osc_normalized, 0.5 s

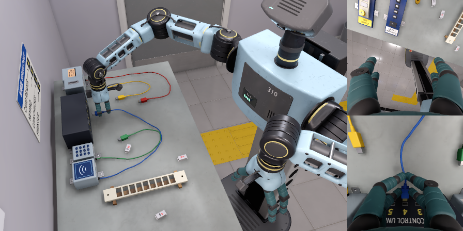R 479 -487 49, 2 -1 -100, 29 96 0, 0, tips 19 -5 131, 19 6 132, -19 13 131, -19 -13 130. L 344 223 294, 0 0 -100, 0 -100 0, 112, tips 19 66 131, 19 -66 131, -19 -66 131, -19 66 131. Base. Camera 722 420 983, -37 -57 -74, -83 55 0

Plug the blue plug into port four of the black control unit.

[0.077, -0.025, -0.008, -0.009, -0.017, 0.001, 1.00, -0.001, -0.004, 0.007, 0.000, 0.001, 0.006, 0.000, 0.000, 0.000, 0.000, 0.000, 0.000, 0.000, 0.000, 0.000, 0.000, 0.000, 0.000, -1.00, 0.000, 0.000, 0.000, 0.000, 0.000, 0.000, 0.000, 0.000, 0.000, 0.000, 0.000, 0.000, 0.000, 0.000, 0.000]
